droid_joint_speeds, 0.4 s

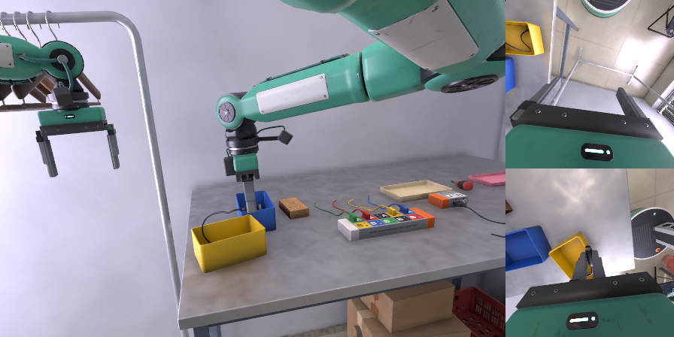R joints 65 65 -81 106 75 -83 -35, 528 -384 141, -2 -4 -100, -98 21 1, 11. L joints 92 8 -96 79 -87 84 -110, 619 -52 257, 0 0 -100, 0 100 0, 110. Torso joints 834. Camera -44 -242 374, 94 -25 -25, -28 -96 -8

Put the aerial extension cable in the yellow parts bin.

[-0.01, -0.26, -0.15, -0.40, -0.08, 0.20, -0.69, 0.99, 0.00, 0.00, 0.00, 0.00, 0.00, 0.00, 0.00, 0.00, -0.001]
